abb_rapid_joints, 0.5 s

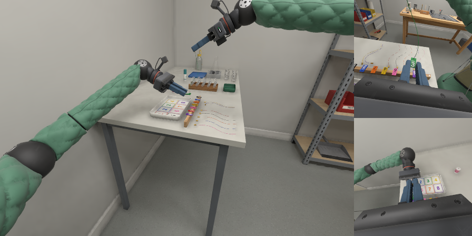R joints -22 118 39 103 147 -48 145, 755 -357 300, 47 68 -57, 82 -57 0, 5. L joints 80 2 -60 71 129 -81 115, 747 -306 125, -59 -70 -40, -74 66 -8, 14. Torso joints 356. Camera 146 -39 344, 82 -32 -47, -37 -93 0
T_ROB_R: MoveAbsJ [-22.1,118.2,39.1,103.3,146.9,-47.5,144.8], vmax, fine, tool0;
T_ROB_R: g_MoveTo 4.6;
T_ROB_L: MoveAbsJ [79.9,2.5,-60.0,70.8,128.8,-81.5,115.1], vmax, fine, tool0;
T_ROB_L: g_MoveTo 14.1;
Set_torso [356.1];

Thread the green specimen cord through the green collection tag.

T_ROB_R: MoveAbsJ [-22.1,118.1,39.1,103.3,146.9,-47.5,144.8], vmax, fine, tool0;
T_ROB_R: g_MoveTo 5.1;
T_ROB_L: MoveAbsJ [85.6,2.5,-62.8,70.4,127.4,-84.0,119.3], vmax, fine, tool0;
T_ROB_L: g_MoveTo 10.3;
